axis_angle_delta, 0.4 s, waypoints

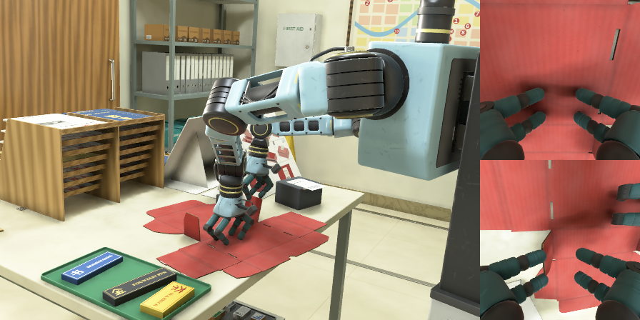R 576 -102 66, 0 16 -99, 0 99 16, 35, tips 19 -24 108, 19 27 112, -19 27 112, -19 -24 108. L 502 58 -1, 0 0 -100, 0 100 0, 38, tips 19 27 112, 19 -27 112, -19 -28 112, -19 27 112. Base. Camera -335 911 516, 67 -71 -23, -72 -70 5

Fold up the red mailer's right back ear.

right position: 0.1 4.1 -0.9; rotation: 0.98 0.19 -0.06 0.8; gripper: 4.0; thumb: 0.0 -0.6 0.6; index: 0.0 0.0 0.0; middle: 0.0 0.0 0.0; ring: 0.0 -0.6 0.6
left position: -0.1 0.1 -1.1; rotation: -0.25 0.90 -0.36 0.2; gripper: 4.5; thumb: 0.0 0.3 0.2; index: 0.0 -0.7 0.4; middle: 0.0 -0.6 0.3; ring: 0.0 0.3 0.2
base: 0.0 0.0 0.0
